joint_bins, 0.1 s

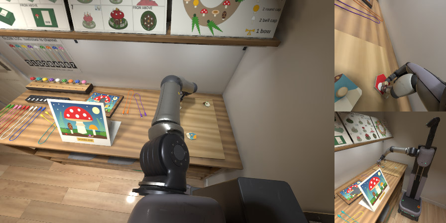R joints 132 85 -79 56 99 -52 -108, 19 -713 34, 0 0 -100, 65 -76 0, 2, tips 13 28 105, 13 48 106, 5 36 61, -8 34 54. Torso joints 837. Base. Head -85 52. Camera 56 -78 682, 5 -61 -79, -100 -9 0

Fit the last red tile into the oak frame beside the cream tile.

127 127 127 130 130 126 128 0 128 128 128 128 128 128 128 128 127 128 128 128 128 128 128 128 128 128
